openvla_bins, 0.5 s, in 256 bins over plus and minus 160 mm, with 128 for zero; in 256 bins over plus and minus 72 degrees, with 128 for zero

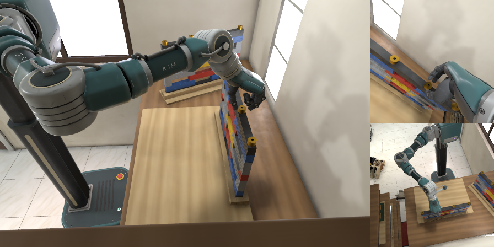R 165 -53 677, 2 71 70, 99 -11 8, 27, tips 14 26 124, 24 68 126, 6 68 125, -10 40 64, -22 39 57. Base. Camera 743, -2 -72 -70

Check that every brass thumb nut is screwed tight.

127 95 151 127 107 107 72 128 128 128 128 128 128 128 128 128 128 128 129 128 127 130 128 128 128
